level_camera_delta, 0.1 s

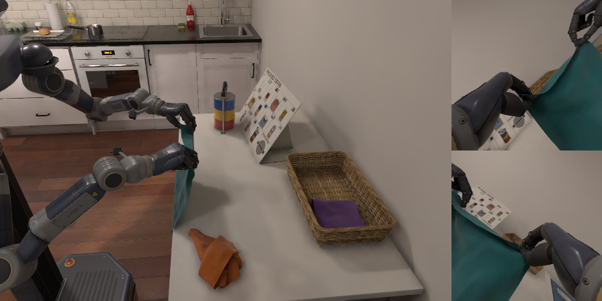R -100 540 732, 58 73 37, 62 -68 39, 0, tips 17 45 122, 24 54 124, 5 52 124, -11 43 56, -22 42 51. L -127 565 981, 62 73 -28, -67 68 30, 0, tips 16 -44 122, 23 -56 125, 6 -53 124, -10 -43 56, -22 -42 51. Base. Camera 1604, 0 55 83, 100 0 0

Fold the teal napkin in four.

R504500501t501513495i498493497m500494497r500500500l501499500 L504500500500499500500t501488495i499510496m499505498r500500500l500500500
